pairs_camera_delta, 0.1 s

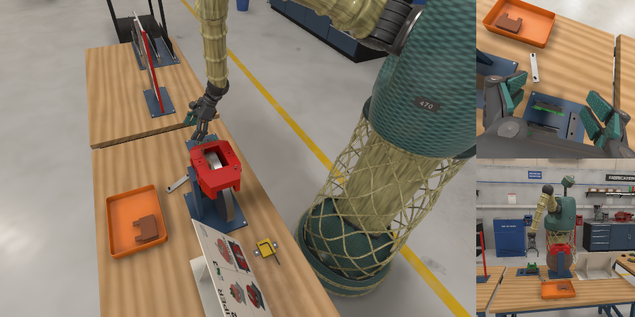R -195 -118 1130, -51 73 45, -40 -67 63, 101. Base. Camera 944, 1 -69 -72

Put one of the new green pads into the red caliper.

position x=+49 y=-11 z=+35 rotation rx=-0.5 ry=-1.6 rz=+1.5 | base forward=+0 left=+0 turn_left=+0.0
